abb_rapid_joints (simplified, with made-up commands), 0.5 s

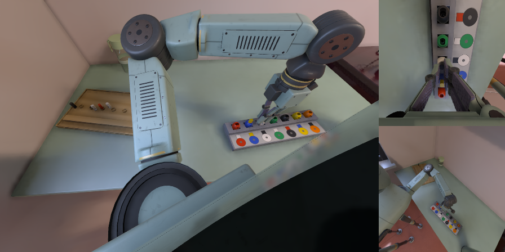R joints 10 112 74 116 63 94 -24, 340 -386 73, 0 0 -100, -96 27 0, 9. Torso joints 603. Base. Head -27 57. Camera 218 -31 428, 48 -24 -84, -45 -89 0
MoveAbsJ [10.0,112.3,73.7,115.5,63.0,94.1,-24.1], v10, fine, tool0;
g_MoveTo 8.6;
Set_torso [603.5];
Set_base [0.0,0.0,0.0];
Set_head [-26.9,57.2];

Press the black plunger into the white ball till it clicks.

MoveAbsJ [10.0,112.4,73.6,115.5,62.9,94.2,-24.1], v10, fine, tool0;
g_MoveTo 23.9;
Set_base [0.0,0.2,0.0];
